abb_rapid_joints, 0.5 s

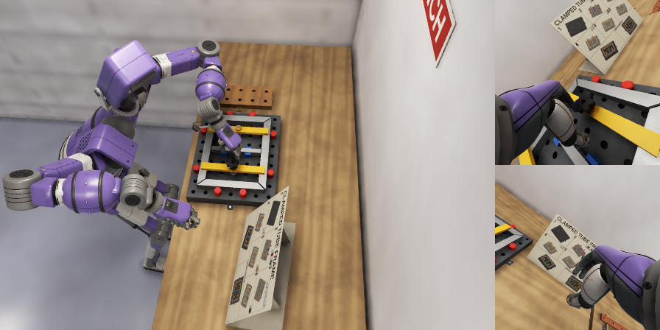R joints 68 134 -30 130 117 -47 16, 350 -378 327, 0 0 -100, 100 0 0, 40, tips 15 19 124, 24 75 126, 7 75 126, -10 41 66. L joints 106 44 -89 131 47 -70 61, 435 38 118, 0 0 -100, -86 52 0, 33, tips 15 -11 124, 14 -75 125, 6 -43 74, -10 -40 66. Torso joints 407. Base. Camera 640 -975 1529, -8 56 -82, 99 10 -2
T_ROB_R: MoveAbsJ [67.7,133.6,-30.0,129.7,116.6,-46.7,15.8], vmax, fine, tool0;
T_ROB_R: g_MoveTo 40.3;
T_ROB_R: Set_thumb [14.7,19.4,124.2];
T_ROB_R: Set_index [24.2,74.7,125.6];
T_ROB_R: Set_middle [6.6,74.6,125.5];
T_ROB_R: Set_ring [-9.8,40.7,65.5];
T_ROB_L: MoveAbsJ [106.3,44.1,-89.2,131.0,46.9,-70.2,61.4], vmax, fine, tool0;
T_ROB_L: g_MoveTo 32.8;
T_ROB_L: Set_thumb [15.0,-11.3,124.1];
T_ROB_L: Set_index [13.7,-74.7,125.1];
T_ROB_L: Set_middle [6.4,-43.4,74.3];
T_ROB_L: Set_ring [-9.9,-40.4,65.7];
Set_torso [406.6];
Set_base [0.0,0.0,0.0];

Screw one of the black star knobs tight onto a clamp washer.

T_ROB_R: g_MoveTo 40.2;
T_ROB_R: Set_thumb [14.6,19.5,124.2];
T_ROB_R: Set_middle [6.5,74.8,125.5];
T_ROB_R: Set_ring [-9.9,41.0,65.3];
T_ROB_L: MoveAbsJ [105.9,36.8,-88.6,126.4,45.9,-73.0,64.4], vmax, fine, tool0;
T_ROB_L: g_MoveTo 39.2;
T_ROB_L: Set_thumb [15.1,-11.5,124.1];
T_ROB_L: Set_index [14.9,-86.5,125.0];
T_ROB_L: Set_middle [6.3,-44.0,74.1];
T_ROB_L: Set_ring [-9.9,-40.2,65.5];
Set_base [0.0,-0.4,-0.1];
